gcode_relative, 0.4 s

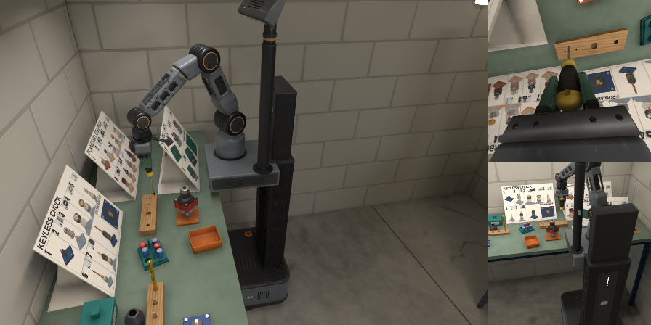R 424 180 226, 1 -1 -100, -2 100 -1, 32. Base. Camera 253 1312 915, -16 -83 -54, -98 19 1

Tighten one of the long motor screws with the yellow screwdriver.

G91 G1 X-4.8 Y4.2 Z17.9 A0.3 B0.2 C2.0 S23.8
